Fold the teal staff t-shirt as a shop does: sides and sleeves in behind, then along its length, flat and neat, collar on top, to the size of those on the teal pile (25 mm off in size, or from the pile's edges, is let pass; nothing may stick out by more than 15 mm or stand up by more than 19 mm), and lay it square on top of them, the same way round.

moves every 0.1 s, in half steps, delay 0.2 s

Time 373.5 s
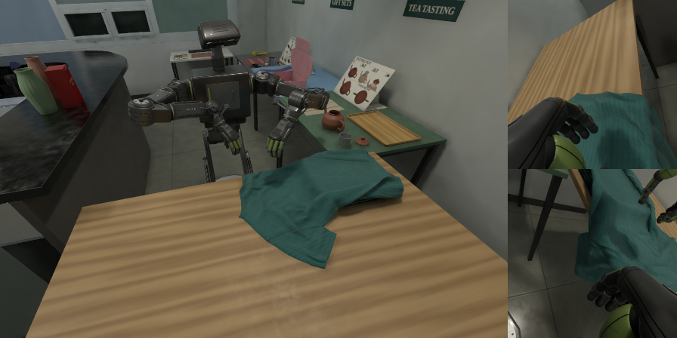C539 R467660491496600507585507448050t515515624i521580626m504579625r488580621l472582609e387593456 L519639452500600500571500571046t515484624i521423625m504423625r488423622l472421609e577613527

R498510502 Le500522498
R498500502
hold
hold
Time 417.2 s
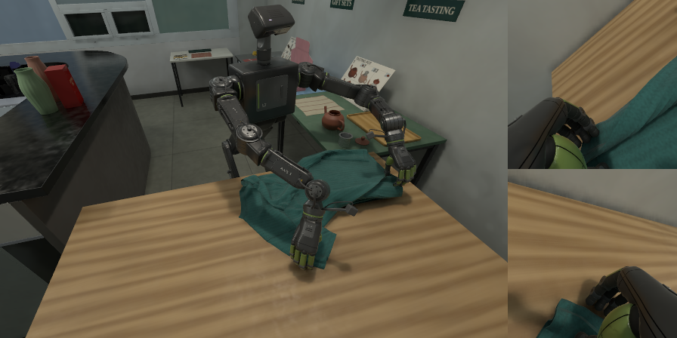C539 R540666346510599496454501411034t515522625i521571626m504572625r487569622l472573609e491603423 L632652420501600495475505597033t515478624i521430625m504430625r488431622l472429609e632606522

Rt500506500i500494500m500496501r500494499l500495500 Lt500496500i500505500m500506500r500506500l501506500
Rt500506499i500494500m500495500r500494500l500495500 Lt500496500i500505500m500506500r500505500l500505500
R499506504502500500500t500506500i500494500m500494500l500495500 Lt500495500i500505500m500506500r500506500l500505500
Rt500506500i500494500m500495500r500495500l500495500 Lt500501500i500506500m500506500r500506500l500505500
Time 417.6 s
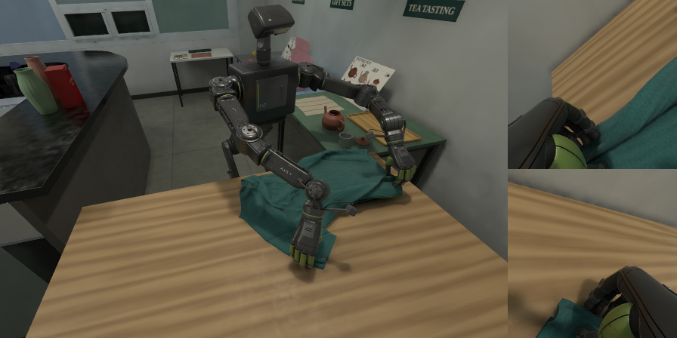C539 R539666345510599496454501411022t515528625i521563626m504567625r487561621l472566609e491603423 L632652419501600495475505597025t515475624i521435626m504436626r488438622l473436609e632606522

R499504504i500494500m500495500r500494500l500495500 Li500506500m500506500r500506500l500505500
Rt500506499i500494499m500495500r500494500l500495500 Lt500502500i500507499m500506499r500506500l500505500
Rt500507499i500493499m500495500r500495500l500495500 Li500508499m500507499r500506500l500505500
Ri500494500m500495500r500494500l501495500 Li500507499m500507499r500506500l500505500
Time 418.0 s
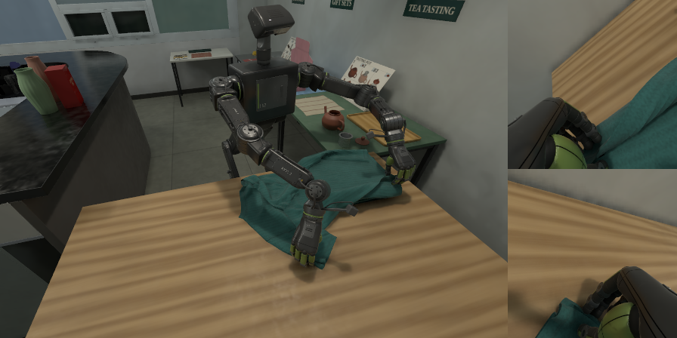C539 R540666346510599497454502411011t515532625i521556626m504560625r487555622l472560609e492603423 L632652419501600494475506597020t515476624i521440626m504441626r488446622l472442609e632606522

Rt500505500m500495500r500494500l501495500 Li500506500r500506499l500505500
Rt500506500i500494499m500495500l500495500 Li500506500m500506500l500506500
Rm500495500l500495500 Li500506499m500505500
Rt500503499m500495500l500495500 Li500507498m500506500
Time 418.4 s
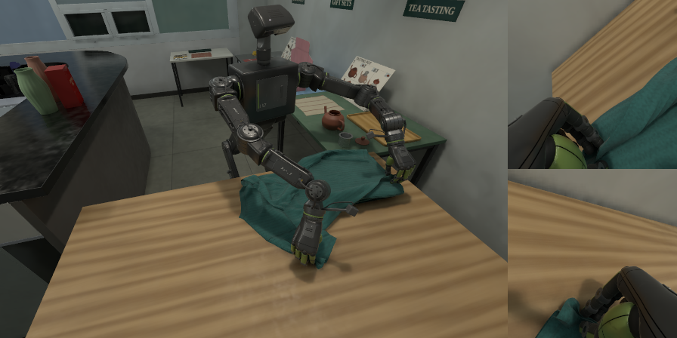C539 R540666346510599497454502411002t515536625i521552626m504554625r487548622l472554609e492603423 L632652419501600494475506597013t515475624i521447626m504447626r488453621l472449610e632606522

Rt500502499i499497499m500494500 Lt500491499i500504499m500502499
Rt500506498m500498499 Lt501483497i499506498m501503498
Rt500514496i499493497m500498498 Lt502477494i499509496m501505497
Rt501522493i499490496m501497497 Lt502479493i498511495m501506497
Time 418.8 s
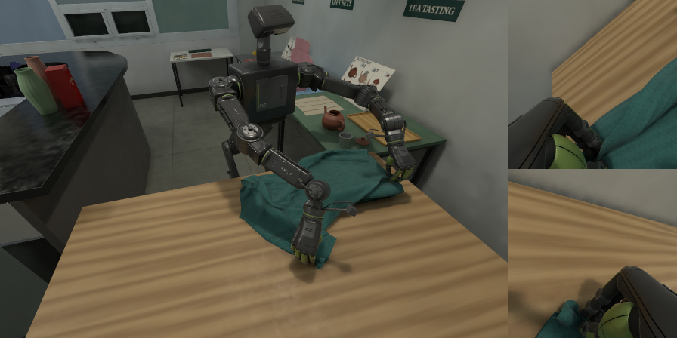C539 R540666345510599497454502411001t515535625i521551626m504550626r487547622l472549609e492603423 L632652419501600495475505597003t515469624i521453625m504451625r488453621l472451609e632606522

Rt502526491i499487495m501495497 Lm500506498
hold
hold
Rt502525490i497486494m500493497
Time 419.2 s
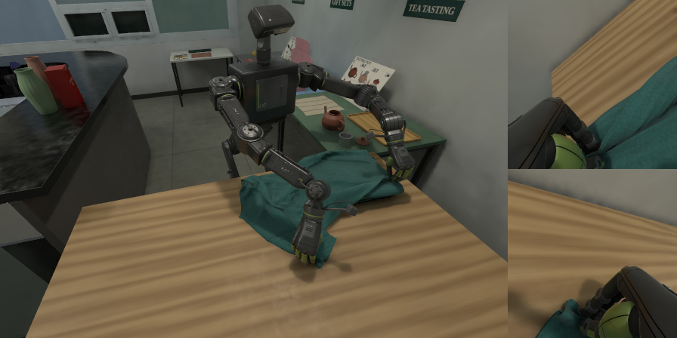C539 R540666346510599497454502411000t516537625i523551626m504552626r487547622l472549609e492603423 L631652420501600495475505597000t513467624i517452625m504453625r488453621l472451609e632606522

Lt504480494
Lm501505498
hold
Lm501506497
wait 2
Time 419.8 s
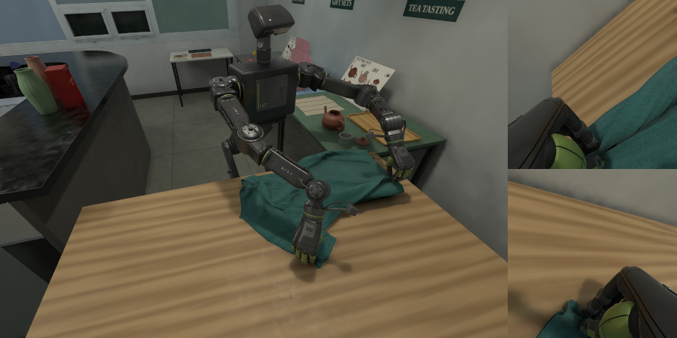C539 R540666346510599497454502411000t515537625i519552626m503552626r487547622l472549609e492603423 L632652420501600495475505597000t514467624i517451625m504453625r488453621l472451609e632606522

R492496503496500499500t503525490 L500498502
R492488503493500497500 L500490500
R492480503493498497500 L500484500
R493472505493498495500t502519494i501488496m501495498 L500478500
R493470505493496495500t501514496i501491497m501496499 L500476500
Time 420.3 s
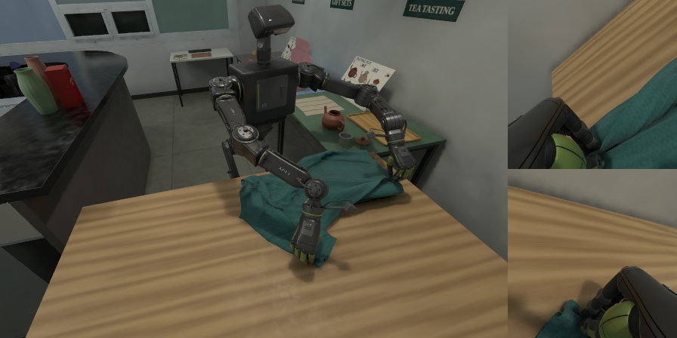C539 R539664346512599493455499411000t515538625i519552626m503552626r487547622l472549609e486602420 L632651419501600495475505597000t514467624i517451625m504453625r488453621l472451609e632605522

R491472506493496495500 L500478498
R493476505495496497500 L500482498
R492480503498496498500 L500484498
hold
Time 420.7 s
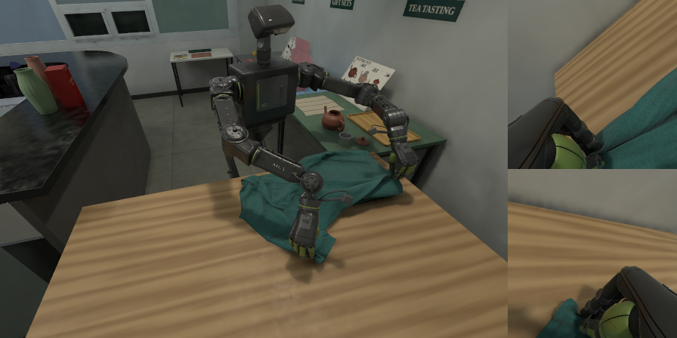C539 R538659347515598489457496410000t515537626i521552626m504552626r487547622l472549609e478600418 L632647419501600495475505597000t514467624i517451625m504453625r488453621l472451609e632604521

R496494501 L498494500
R498496502
hold
hold
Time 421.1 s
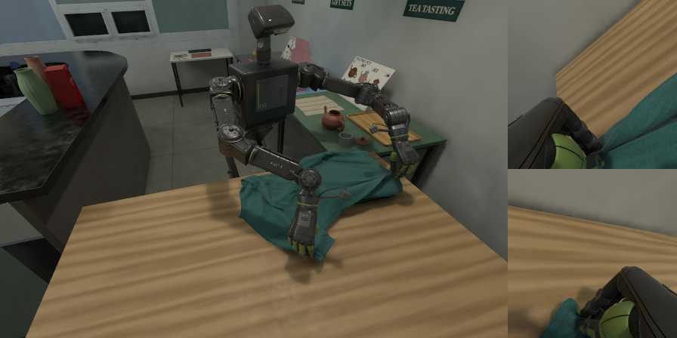C539 R538657347515598489458496409000t515537626i521552626m504552626r487547622l472549609e476600417 L632646419501600495475505597000t514467624i517451625m504453625r488453621l472451609e632603521

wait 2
L498504502e500498502
L497510505e500500502
L495512505e500502500
L495514505
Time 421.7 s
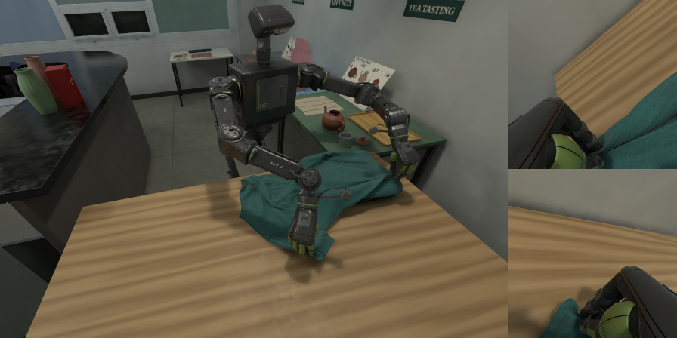C539 R538657347515598489458496409000t515537626i521552626m504552626r487547622l472549609e476600417 L632647419501600495475505597000t514467624i517451625m504453625r488453621l472451609e633603521

L497514505
L497512505
L496506503
hold
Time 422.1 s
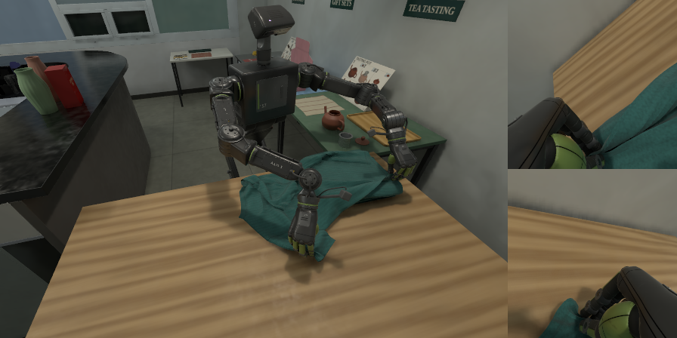C539 R538657347515598489458496409000t515537626i521552626m504552626r487547622l472549609e476600417 L632650420501600495475505597000t514467624i517451625m504453625r488453621l472451609e633604522

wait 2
Lt503483494i502511496m500504498r500498501l500498500
Lt502493498i503500500m500494500r499492501l499492501
Lt502504500i502485502m500486501r499479502l499480501
Lt501508500i502481501m500483500r500485500l500481500
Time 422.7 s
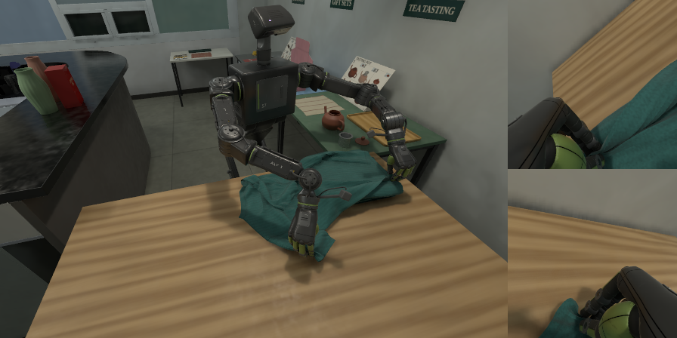C539 R538657347515598489458496409000t515537626i521552626m504552626r487547622l472549609e476600417 L632651420501600495475505597000t514467624i518452625m504452625r488452622l472450609e633605522

Lt501510501i502482500m500488499l501487499
Lt500506501i501490499m500491500r501494499l501495499
Lt500502500i501497499
hold
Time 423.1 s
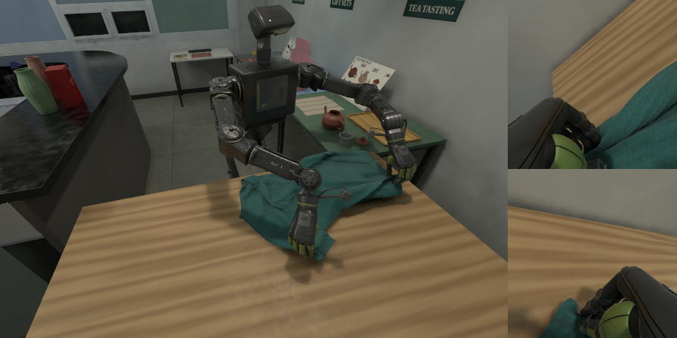C539 R538657347515598489458496409000t515537626i521552626m504552626r487547622l472549609e476600417 L632651420501600495475505597025t515474624i521433626m504435625r487436622l472430610e633605522

Lr500499500
hold
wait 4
L499498496515500503500
L501498492530500507500
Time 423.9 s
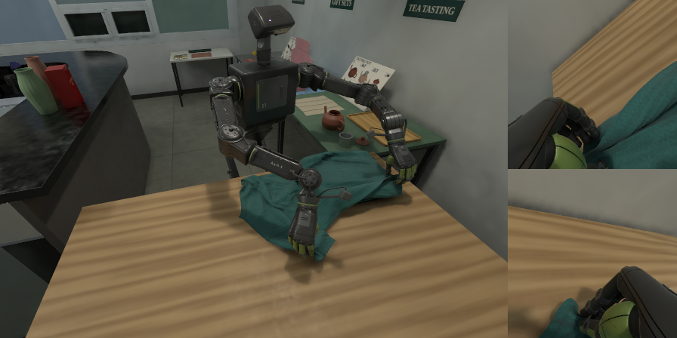C539 R538657347515598489458496409000t515537626i521552626m504552626r487547622l472549609e476600417 L632651420501600495475505597028t515475624i521432625m504431625r488431622l472429609e633605522

L498498490530500507500
L497498496523500504500
L498496500513500502500
hold
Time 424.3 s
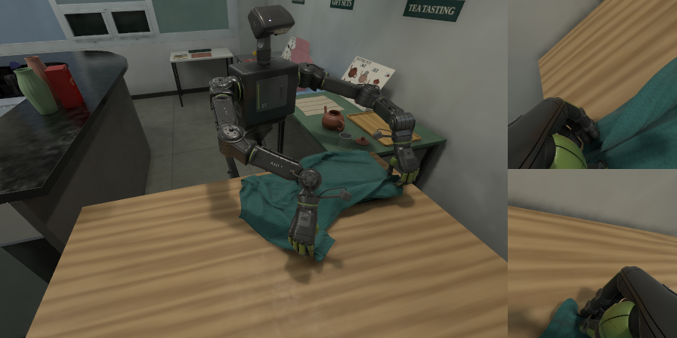C539 R538657347515598489458496409000t515537626i521552626m504552626r487547622l472549609e476600417 L632651419496599515475484596028t515475624i521432625m504432625r488431622l472429609e629602511

Li500500501
hold
Lt500496500i500504500m500505500r500506500l500505500
Li500506500
L496498503t500496501i500506500m500506500r500506500l500505500
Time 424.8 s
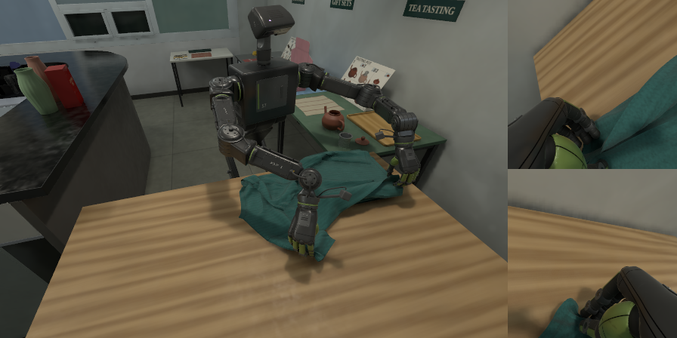C539 R538657347515598489458496409000t515537626i521552626m504552626r487547622l472549609e476600417 L632651419496598517475483595028t515475624i521432626m504431625r488431622l472429609e629601510

L497498505t500496500i500506500m500506500r500506500l500506500
Lt500496500i500507500m500506500r500506500l500506500
Lt500495500i500507500m500506500r500506500l501506500
Lt500495500i500507500m500506500r500506500l501506500
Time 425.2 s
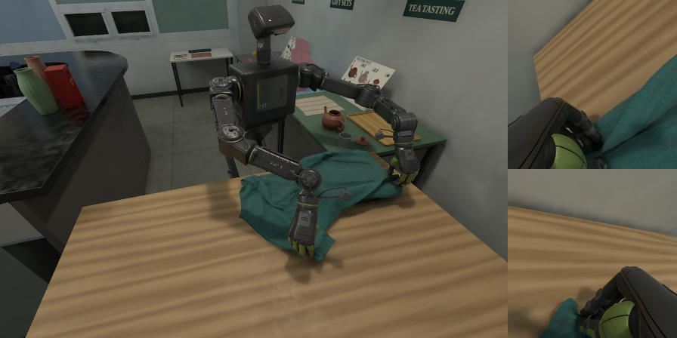C539 R538657347515598489458496409000t515537626i521552626m504552626r487547622l472549609e476600417 L632651419496598517475483595015t515469625i521439626m504439626r488440622l472437609e629602511

L498498500t500495500i500507500m500506500r500506500l500506500
Lt500495500i500507499m500506500r500506499l500506500
Lt500495500i500507498m500506499r500506499l500506500
Lt500494499m500507499r500505500l500505500
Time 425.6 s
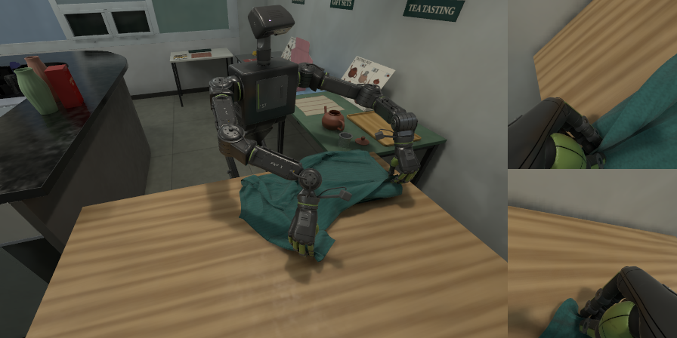C539 R538657347515598489458496409000t515537626i521552626m504552626r487547622l472549609e476600417 L632651419496598517475483595002t515464625i522447626m504446626r488447622l472445610e629602511

Lt500493499
Lt500488497i499506498m500503498
Lt501480493i498510496m501505496
Lt502474490i497514494m501507496
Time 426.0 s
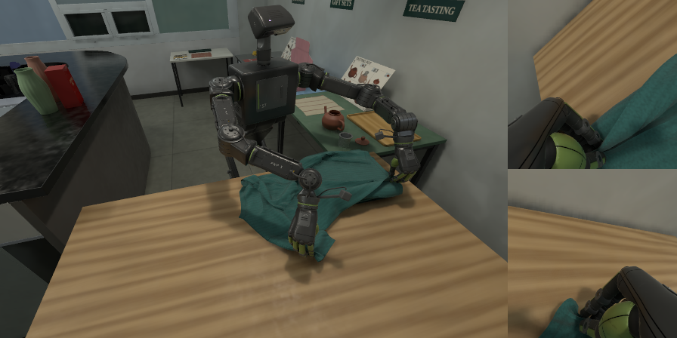C539 R538657347515598489458496409000t515537626i521552626m504552626r487547622l472549609e476600417 L632651419496598517475483595000t515464626i522449626m504450627r488453622l472450610e629602511

L498496502498500500500t502475490
L497496505
L497496505498500500500i502515494
L497496505498500498500
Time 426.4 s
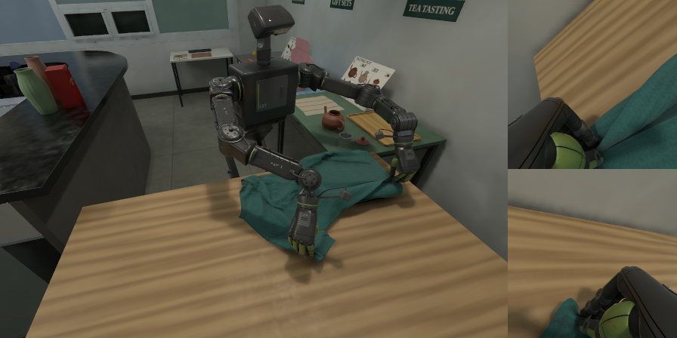C539 R538657347515598489458496409000t515537626i521552626m504552626r487547622l472549609e476600417 L632651419496599516475483595000t513462625i517448626m504450626r488453622l472451610e629602511

L499496504498500498500
L499498504498500498500
L497498505496500499500
L497496505
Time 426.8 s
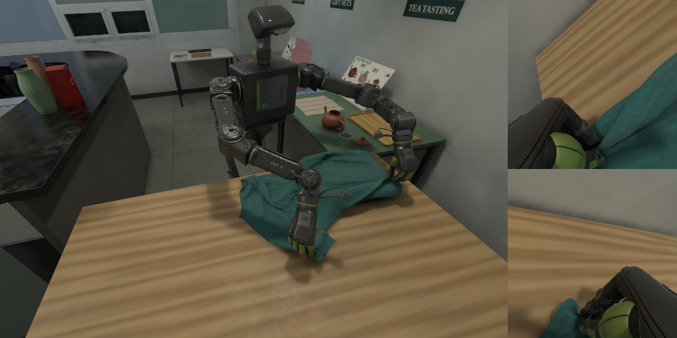C539 R538657347515598489458496409000t515537626i521552626m504552626r487547622l472549609e476600417 L632650420496599514475485596000t515462625i520448626m504450626r488453622l472451610e630602513

L499496504498500500500
L498496502498500500500
L496498503
hold
